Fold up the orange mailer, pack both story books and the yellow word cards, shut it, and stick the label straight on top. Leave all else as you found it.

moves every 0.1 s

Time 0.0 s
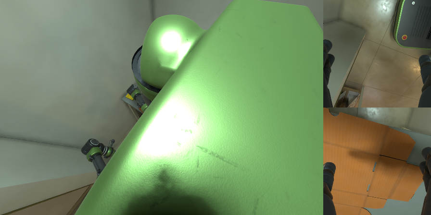C564 R464730366500600500404500530126t500425646i512574647m488574647e497652303 L411730262500600500596500471126t500575645i512426647m488426647e452648207 E427564

R501499499 L501499499
E510497
E535489
E568478
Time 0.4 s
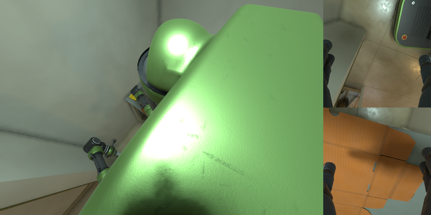C563 R475730368500600500407500537126t500425646i512574647m488574647e503652303 L414730268500600500593500463126t500575645i512426647m488426647e450648211 E432562

E599468
E617462
E619462
E602467
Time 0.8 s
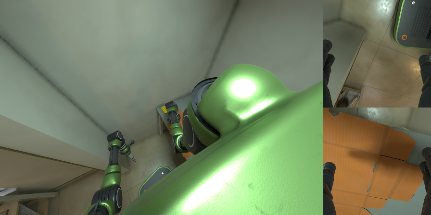C554 R542733362500600500435500576126t500425646i512574647m488574647e536655292 L441733303500600500565500424126t500575645i512426647m488426647e446651236 E459553

E570477
hold
hold
hold
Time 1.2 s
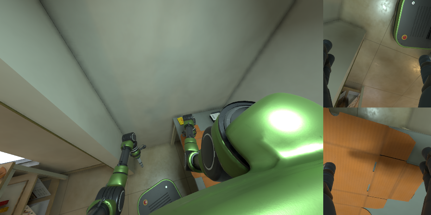C550 R565734352500600500450500587126t500425646i512574647m488574647e546657285 L455734312500600500550500414126t500575645i512426647m488426647e448652245 E470550

hold
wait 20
R497499499501501500500t500501500i500499500m500499500 L499499498501499500500t500499500i500501500m500501500
R487499502506506500500t500509500i500491500m500491500 L497497492505493502500t500491500i500509500m500509500
R474500505513512500500t500512500i500488500m500488500 L493494484510485504500t500488500i500512500m500512500
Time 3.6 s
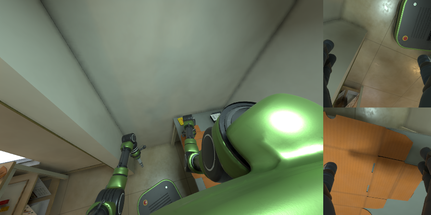C550 R563734353500600504454497589121t500430646i512568647m488568647e546657283 L455734311499600503554503416122t500570646i512431647m488431647e448653242 E470550

R458500506519519501500t500511500i500489500m500489500 L490491474514476504500t500489500i500511500m500511500
R447498504522525502500t500510499i500490499m500490499 L487487468516470503500t500489500i500511500m500511500
R442496498521530505500t500511500i500489500m500489500 L486485465515467500500t500489500i500511500m500511500
R442493492518534507500t500511500i500489500m500489500 L486485466514466498500t500489500i500511500m500511500
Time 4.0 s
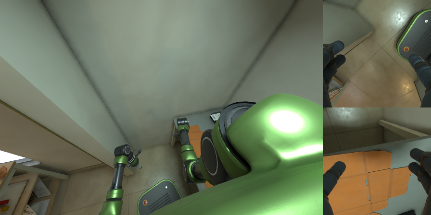C550 R545734355503596528483473595094t500444646i512555647m488555647e544658274 L451729301492598519580518443094t500556646i512445647m488445647e448658219 E470550

R444491484514536510500t500512500i500488500m500488500 L486486467512466495500t500489500i500511500m500511500
R445488476510536512500t500511498i500489497m500489497 L486486468510467493500t500489498i500511497m500511497
R447486467504537514500t500511494i500489493m500489493 L485485468506467491500t500489494i500511493m500511493
R448484458500537515500t500512488i500488487m500488487 L485485468504467490500t500488489i500512488m500512488
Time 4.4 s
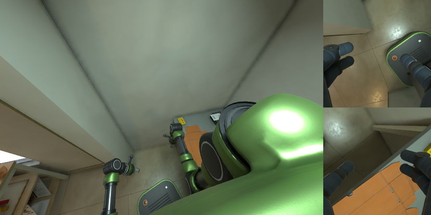C550 R526730347506593536530464588066t500458642i512540643m488540643e546658261 L445724290491596525597514482067t500543643i512459643m488459643e452657198 E470550

R450482449494537516500t500512485i500488486m500488486 L485485468501466489500t500487485i500512486m500512486
R452480442489536516500t500509491i500494494m500494494 L486486468498466488500t500491491i500507494m500507494
R454477434484536516500t500505498i500497499m500497499 L486486468494466487500t500495498i500503499m500503499
R456475430479534516500t500501498i500499498m500499498 L486486469491467487500t500499498i500501498m500501498
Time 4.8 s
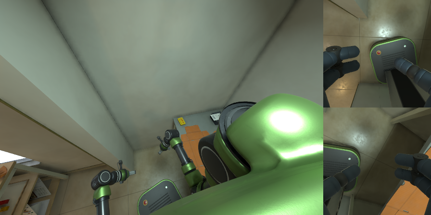C550 R508723326502598521571483569047t500468632i512532634m488532634e552656249 L440719279496598519597499523047t500532633i512468634m488468634e459654187 E470550

R463475433478528514500t500503498i500498498m500498498 L487488474489471488500t500498499i500502499m500502499
R471479443480522511500t500511495i500492497m500492497 L490490479488476490500t500490495i500507497m500507497
R483486463486513507500t500500499i500499499m500499499 L494494487492485493500t500500498i500501498m500501498
Rt500499500 L497497494t500496497i500503497m500503497
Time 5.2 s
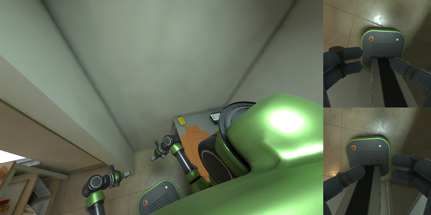C550 R499716308494600501586505551037t500473629i512527631m488527631e558654242 L437716272505600508587492549038t500528629i512472631m488472631e464654187 E470550

R497498495497502502500 Lt500504500i500499499m500499499
Li500499500m500499500
Rt500499500
hold
B500500497
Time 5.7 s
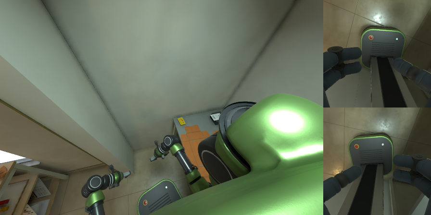C550 R498716307493600499587507550042t500470630i512529631m488529631e559654241 L437716272505600507587492549042t500530629i512471630m488471630e465654187 E470550

B501501492
B502502486
B503502480
B504503475
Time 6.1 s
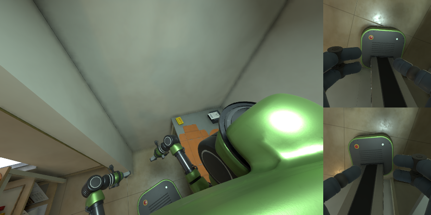C550 R498716307492600499587507550042t500470630i512529631m488529631e558654241 L437716272505600507587492549042t500530629i512471630m488471630e464654187 E470550

B505503469
B505504464
B506504459
B507505454
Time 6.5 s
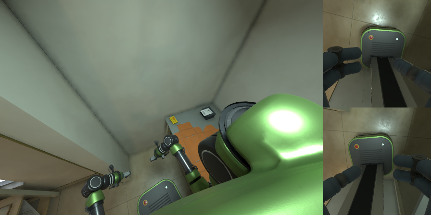C550 R498716307492600499587507550042t500470630i512529631m488529631e559654241 L437716272505600507587492549042t500530629i512471630m488471630e465654187 E470550

B507505448
B508506444
B509506440
B510507436
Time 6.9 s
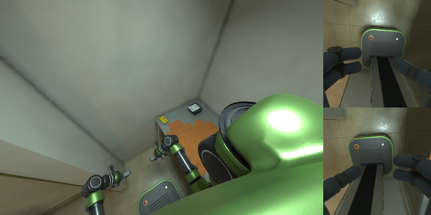C550 R498716307492600499586507550042t500470630i512529631m488529631e558654241 L437716272505600507587492549042t500530629i512471630m488471630e464654187 E470550

B510507433
B510507429
B511507426
B511508423
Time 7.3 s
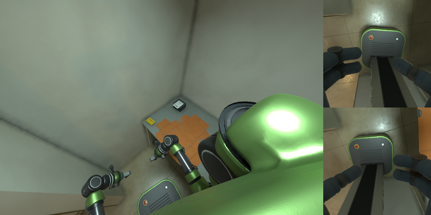C550 R498716307492600499587507550042t500470630i512529631m488529631e559654241 L437716272505600507587492549042t500530629i512471630m488471630e465654187 E470550

B512508421
B512508420
B512508418
B512508416
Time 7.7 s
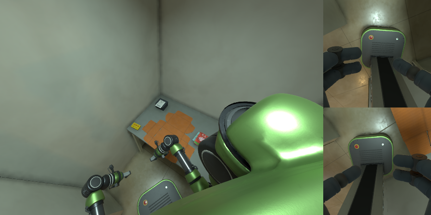C550 R498716307492600499587507550042t500470630i512529631m488529631e559654241 L437716272505600507587492549042t500530629i512471630m488471630e465654187 E470550

B513508416
B513509416
B513509416
B512508416
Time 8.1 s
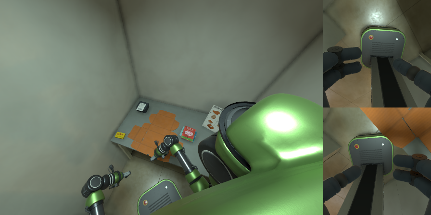C550 R498716307492600499586507550042t500470630i512529631m488529631e558654241 L437716272505600507587492549042t500530629i512471630m488471630e465654187 E470550

B512508417
B512508418
B512508420
B512508422
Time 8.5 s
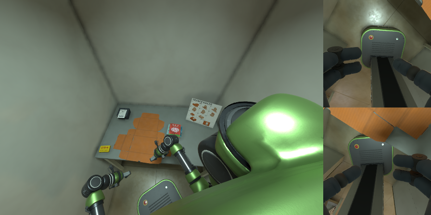C550 R498716307492600499587507550042t500470630i512529631m488529631e559654241 L437716272505600507587492549042t500530629i512471630m488471630e465654187 E470550

B511508424
B511507427
B510507430
B510507433
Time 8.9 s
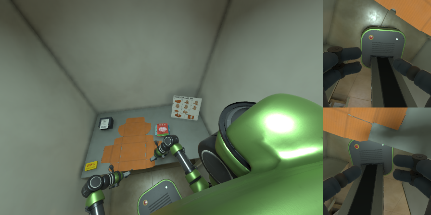C550 R498716307492600499587507550042t500470630i512529631m488529631e559654241 L437716272505600507587492549042t500530629i512471630m488471630e465654187 E470550

B509506437
B509506442
B508506446
B507505450
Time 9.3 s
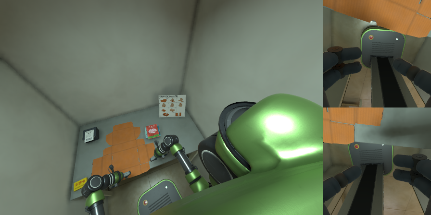C550 R498716307492600499586507550042t500470630i512529631m488529631e558654241 L437716272505600507587492549042t500530629i512471630m488471630e465654187 E470550

B506504455
B506504461
B505504466
B504503471
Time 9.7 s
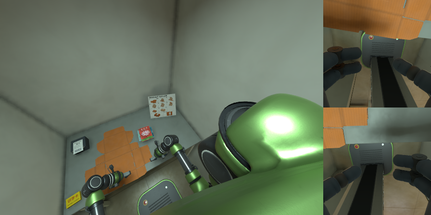C550 R498716307492600499586507550042t500470630i512529631m488529631e558654241 L437716272505600507587492549042t500530629i512471630m488471630e465654187 E470550

B503503476
B503502482
B502501488
B501501494
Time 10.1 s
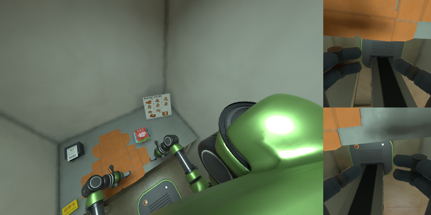C550 R498716307493600499587507550042t500470630i512529631m488529631e559654241 L437716272505600507587492549042t500530629i512471630m488471630e465654187 E470550

hold
hold
hold
E509503
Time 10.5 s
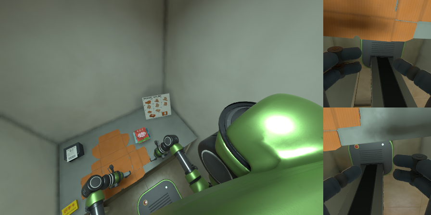C550 R498716307493600499587507550042t500470630i512529631m488529631e559654241 L437716272505600507587492549042t500530629i512471630m488471630e465654187 E470550

E533511
E564522
E590530
E598533
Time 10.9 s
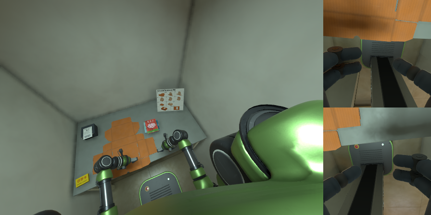C554 R516714307493600501595507529042t500470630i512529631m488529631e560652229 L448714287506600506595492529042t500530629i512471630m488471630e456652197 E483554

E585528
E554518
hold
hold
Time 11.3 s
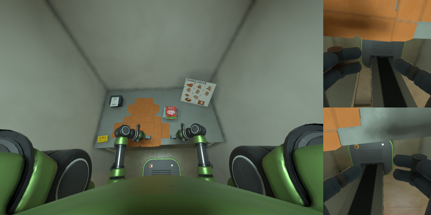C560 R537712302493600503600507501042t500470630i512529631m488529631e557650215 L466712302508600504600492500042t500530629i512471630m488471630e449650214 E499560

hold
hold
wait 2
R503504503 L492504503
R507508507 L484508506
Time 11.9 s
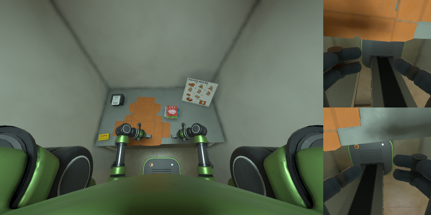C560 R538713302493600503600507500043t500470630i512529631m488529631e557650215 L466713302508600504600492499042t500530629i512471630m488471630e449650215 E500560

R511513511 L475513510
R513516513 L470516513
R512516513 L470516513500499501500
R510513511 L475513510
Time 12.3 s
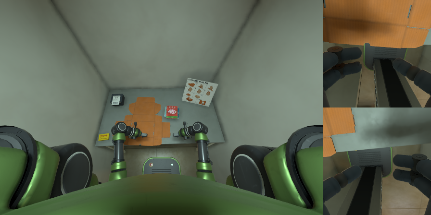C560 R542718306493600503600507500043t500470630i512529631m488529631e555652220 L457718306508600504600492499042t500530629i512471630m488471630e452652221 E500560

R506508506 L484508506
R503503502501499500500
hold
hold
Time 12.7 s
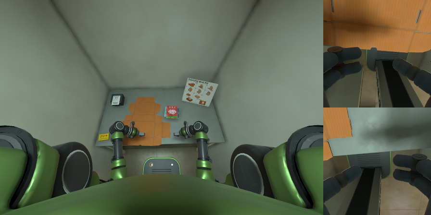C560 R544720308493600504600507500043t500470630i512529631m488529631e555652221 L453720308507600504600493500042t500530629i512471630m488471630e453653223 E500560

hold
hold
hold
B500503499
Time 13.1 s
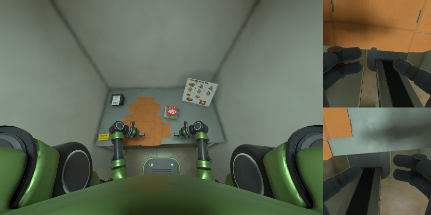C560 R544720308493600504600507501043t500470630i512529631m488529631e555652221 L453720308507600504600493500042t500530629i512471630m488471630e453653223 E500560

B500513498
B499527497
B498540496
B498549495
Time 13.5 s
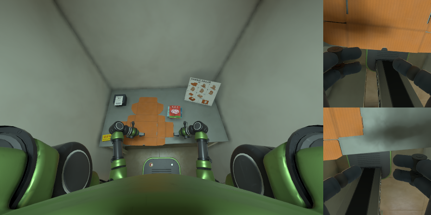C560 R542720308492600504600508501043t500470630i512529631m488529631e555652222 L451720308506600504600494500042t500530629i512471630m488471630e453653223 E500560

B498555494
L498500499 B498557494
B498555494
B499549495
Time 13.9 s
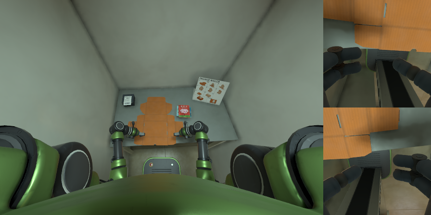C560 R545720308493600504600507501043t500470630i512529631m488529631e560652222 L454720308507600504600493500042t500530629i512471630m488471630e457653224 E500560

B499539496
B499527497
B499514498
hold
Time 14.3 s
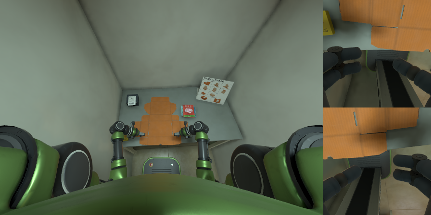C560 R546720308493600504600507501043t500470630i512529631m488529631e557652222 L454720308507600504600493500042t500530629i512471630m488471630e455652223 E500560

hold
hold
hold
hold
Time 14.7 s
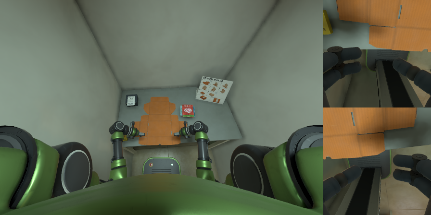C560 R543720308493600504600507501043t500470630i512529631m488529631e554652222 L452720308507600504600493500042t500530629i512471630m488471630e452653223 E500560

hold
R499502499 L499503499
R500509499e500509500 L500509499e500509500
R501519500e500518500 L501518499e500518500
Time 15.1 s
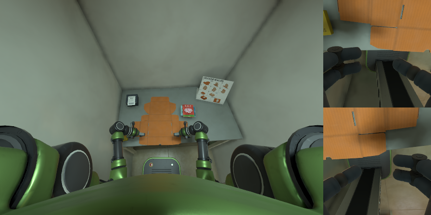C560 R544721308493600504600507501043t500470630i512529631m488529631e556651222 L453721308507600504600493500042t500530629i512471630m488471630e453652224 E500560

R501526500e500525500 L501526499e500525500
R501530500e500526501 L501530500e500526501
R500528499e500525500 L500528500e500526501
R499525499e500525500 L499525499e500525500
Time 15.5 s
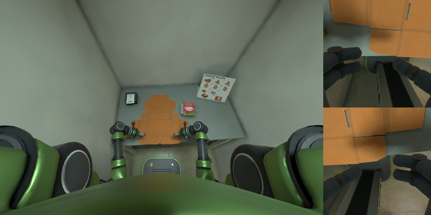C560 R544722308493600504600507501043t500470630i512529631m488529631e555651222 L453722308507600504600493500042t500530629i512471630m488471630e453652224 E500560

R499518499e500525499 L499518499e500525499
R500510499 L500510499
hold
hold
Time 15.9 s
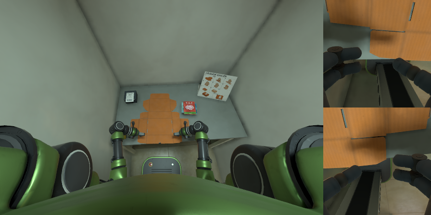C560 R544720308493600504600507501043t500470630i512529631m488529631e555652222 L453720308507600504600493500042t500530629i512471630m488471630e453653223 E500560

hold
hold
R500502500 L500502499
R500515500498500500500 L501515499498500500500
R500530501497500500500 L502530499497500500500
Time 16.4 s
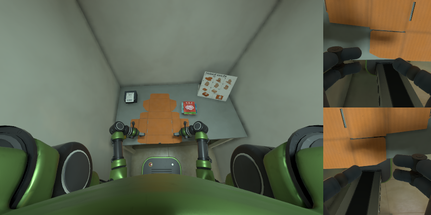C560 R544722308493600503600507501043t500470630i512529631m488529631e555652222 L453722308507600503600493500042t500530629i512471630m488471630e453653224 E500560

R500541501497500500500 L503541499497500500500
R500543501498500500500 L502543499498499500500
R500535500 L501535499
R500525499 L500525499
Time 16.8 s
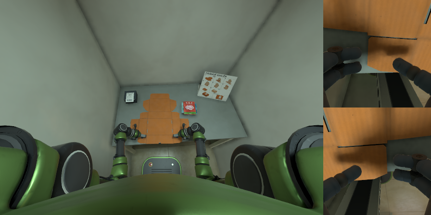C560 R544736308493600500600507500043t500470630i512529631m488529631e556654227 L454736308507600500600493501042t500530629i512471630m488471630e451654228 E500560

R500517499 L500517499
R500512499 L500512499
R500507499 L500507499
Lt500500501
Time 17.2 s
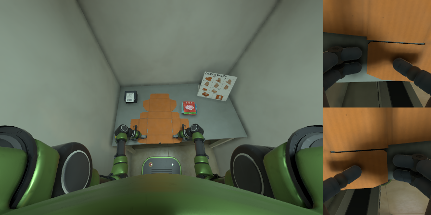C560 R544740309493600500600507500042t500470629i512529630m488529630e556654230 L454740309507600501600493501042t500530629i512471630m488471630e451654231 E500560

L500505499
Rt500500501 Li500499501m500499501
hold
Lt500500502
R499503499 L500502499m500499502
R498501499t500500502 L502500499
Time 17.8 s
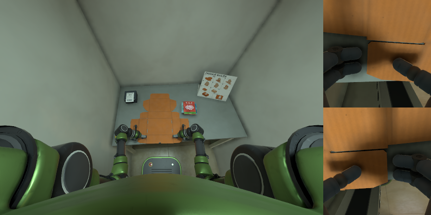C560 R544740309493600500600507500042t500470629i512529630m488529630e556654230 L454740309507600501600493501042t500530629i512471630m488471630e451654231 E500560

R494500499 L506500499t500500502
R490501499i500500501m500500501 L510501499i500499501m500499501
R490501499i500500501m500500501 L510501499i500500501
R492501498 L508501499t500503502i500501500
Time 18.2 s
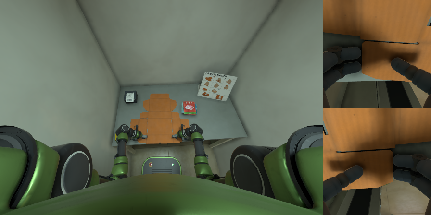C560 R541740309493600500600507500040t500472629i512530631m488530631e557654229 L456740308507600500600493501041t500528630i512470631m488470631e451654229 E500560

Rt500497502m500500501 Lt500503501
Rt500497501 Lt500504501i500501499
R499502498m500498500 L502502498
R500502497i500497500m500497500 L502502497m500502500
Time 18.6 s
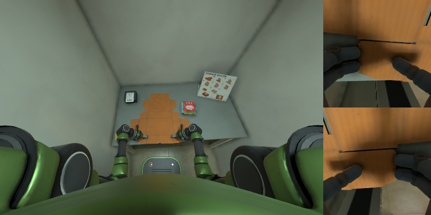C560 R541739309493600500600507500044t500470630i512531631m488531631e557654229 L457740308507600500600493501044t500530630i512469631m488469631e450654229 E500560

R501502494t500501500i500500501m500500501 L503502495i500503499
R503502491t500505498i500499500m500499500 L505502493m500503499
R505502488 L508502489t500502500
R506502485 L509502486
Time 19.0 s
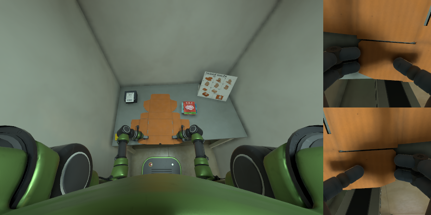C560 R542740307493600500600507501040t500474629i512531631m488531631e557653227 L458740306507600501600493501045t500531630i512470630m488469631e451653227 E500560

R506502485t500497501i500498500m500498500 L509502485i500504500m500504500
R506502487i500497499 L508501487t500500499i500502500m500502500
R504502491t500496501m500497499 L507501490t500496498m500503499
R502501493 L505501493t500495498i500503499
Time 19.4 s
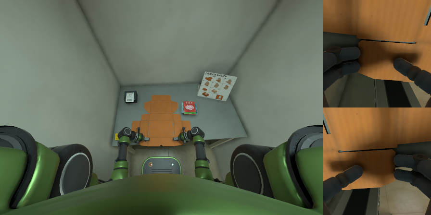C560 R544740303493600500600507501042t500471629i512530631m488530631e555653224 L460740303506600501600494501044t500530629i512469630m488469631e451653224 E500560

Rt500498501i500497500m500497500 L504501496
R499500496t500498501m500497500 L504500497
R498498497i500496500 L504498498t500503502i500502501m500502501
R498495498t500498500m500496499 L503495498m500503501
